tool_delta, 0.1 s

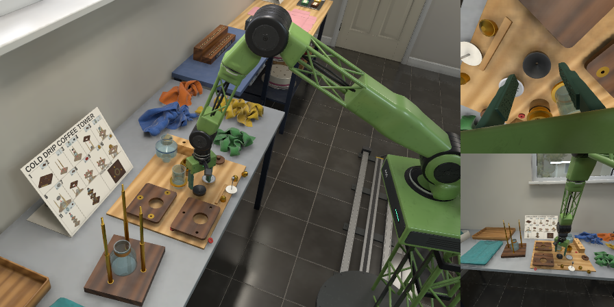R -5 1125 1192, 0 100 0, -81 0 -58, 72. Base. Camera 1189, 7 63 78, 99 -10 0

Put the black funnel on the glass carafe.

R500500506500500500500 B500500500
